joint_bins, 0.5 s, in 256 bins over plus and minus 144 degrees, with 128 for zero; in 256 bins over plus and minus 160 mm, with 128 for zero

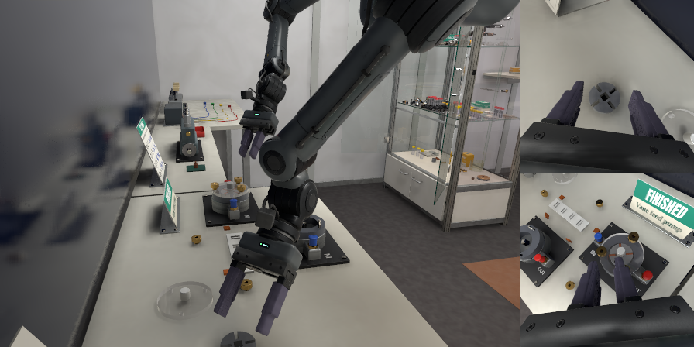R joints 7 80 -68 125 7 -22 -126, 330 -262 1006, 55 38 -74, 57 -82 0, 23. L joints 69 15 -131 71 -44 -54 5, 562 235 906, 63 39 -67, 53 -85 0, 66. Torso joints 639. Base. Camera 742 680 1299, -41 -85 -33, -90 43 -1

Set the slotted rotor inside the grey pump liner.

128 128 128 128 128 128 128 63 123 128 131 121 136 128 119 179 128 128 128 128
